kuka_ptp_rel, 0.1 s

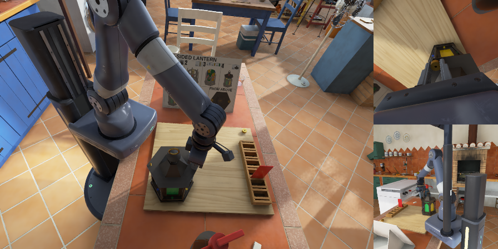R joints 5 27 97 0 58 167, 452 -38 191, -3 0 -100, 13 -99 0, 23. Torso joints 483. Base. Camera 521 -353 748, -24 61 -75, 89 45 8

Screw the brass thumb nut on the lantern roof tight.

PTP_REL {A1 -0.22, A2 0.11, A3 -0.16, A4 -0.37, A5 0.03, A6 0.60}
GRIP(37.4)
